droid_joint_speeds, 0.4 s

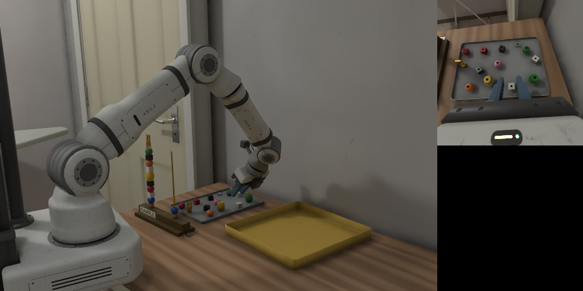R joints -10 54 90 55 53 48, 618 246 63, -13 64 -76, 98 19 0, 27. Torso joints 511. Base. Camera -159 -1109 614, 45 86 -24, 88 -47 -3

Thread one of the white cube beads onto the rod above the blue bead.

[0.00, 0.05, -0.02, 0.01, -0.01, -0.03, 0.76, 0.000, 0.000, 0.000, 0.000]
